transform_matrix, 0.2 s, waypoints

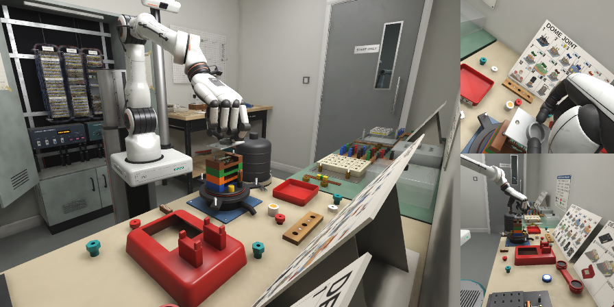R 607 49 197, 3 0 -100, 99 13 3, 17, tips 24 39 155, 25 90 157, 9 63 91, -14 60 81, -31 59 74. Base. Camera 1123 -361 361, -74 61 -29, 63 77 1
matrix: -0.128 0.991 0.027 0.607 0.992 0.128 0.004 0.049 0.000 0.027 -1.000 0.197; gripper: 0.017; thumb: 0.024 0.039 0.155; index: 0.025 0.090 0.157; middle: 0.009 0.063 0.091; ring: -0.014 0.060 0.081; little: -0.031 0.059 0.074
base: 0.000 0.000 0.000

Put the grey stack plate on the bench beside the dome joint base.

matrix: -0.137 0.990 0.033 0.641 0.991 0.137 0.004 0.041 0.000 0.033 -0.999 0.189; gripper: 0.002; thumb: 0.025 0.043 0.153; index: 0.026 0.085 0.155; ring: -0.015 0.060 0.081; little: -0.030 0.059 0.074
